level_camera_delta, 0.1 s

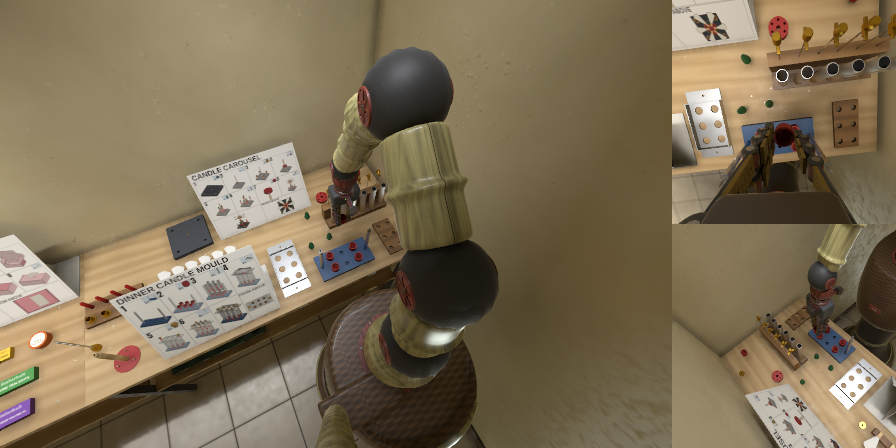R 26 841 516, 0 100 2, 94 0 35, 30. Base. Camera 1853, 0 87 50, 100 0 0

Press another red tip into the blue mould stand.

R497541450499492500485
